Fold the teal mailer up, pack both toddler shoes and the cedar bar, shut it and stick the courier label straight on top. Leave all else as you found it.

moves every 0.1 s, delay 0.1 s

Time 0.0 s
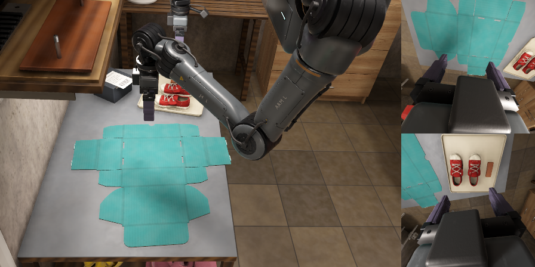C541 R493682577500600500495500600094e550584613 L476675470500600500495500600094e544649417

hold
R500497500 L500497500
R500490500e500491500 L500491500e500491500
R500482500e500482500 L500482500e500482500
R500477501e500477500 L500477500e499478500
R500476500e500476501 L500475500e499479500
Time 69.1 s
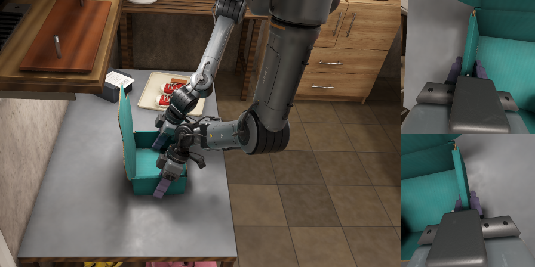C541 R478738499458591496490500599014e536634563 L483738444461587469490529595032e543636406

L500501500499500501496
L500501500499501501490
hold
L498498501501501505500
L497494501502503509500
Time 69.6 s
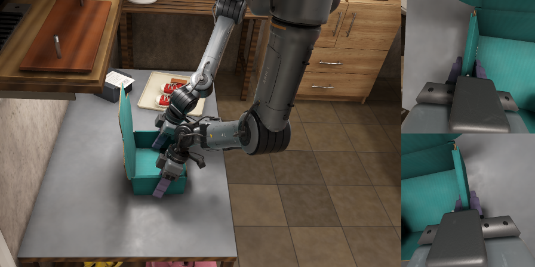C541 R478738499457590496490500599013e536634563 L483738445460587471489527596029e544636406

L496493501502503509500
L496496500500503508492
L497498501499502506500
hold
L499499500499501503494
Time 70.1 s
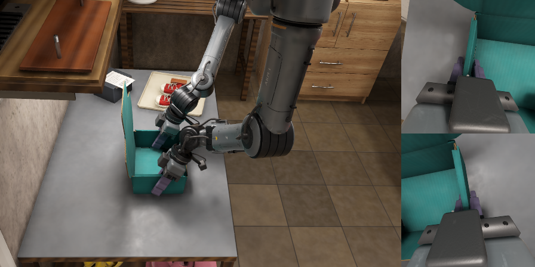C541 R478738499457590495490500599013e536634563 L482736445451583476489522597024e545635402

hold
L499501500
L499503500
L500505500
L500507500
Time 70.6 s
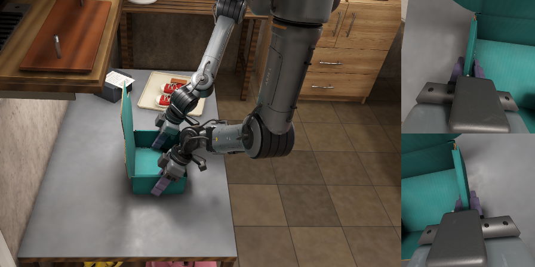C541 R478738499457590496490500599013e536634563 L482736445450583477490521597024e545635402

L500509500497500502500
L501511500
L501511500
hold
hold
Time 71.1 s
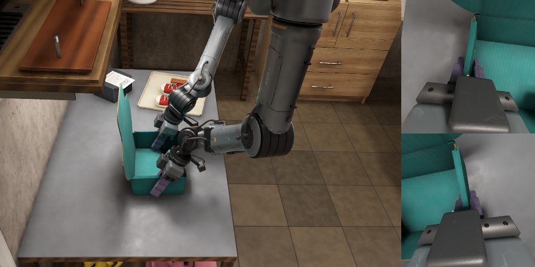C541 R478738499459591496490500599013e536634562 L481737445451584477491521597024e545635403

L502510500497500503490
hold
hold
hold
hold
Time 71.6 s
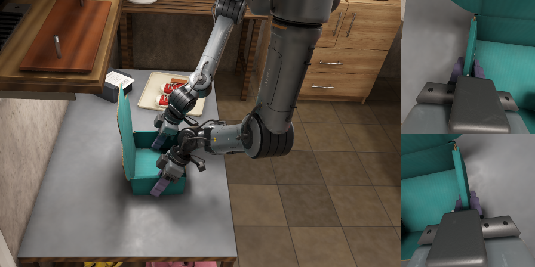C541 R478738499459591496490500599013e536634563 L481737445451584477491521597024e545635403

L502512500
L502513500497500503500
R501499500 L502515500
L502516500
R501500502500500500500 L501500502500500500500
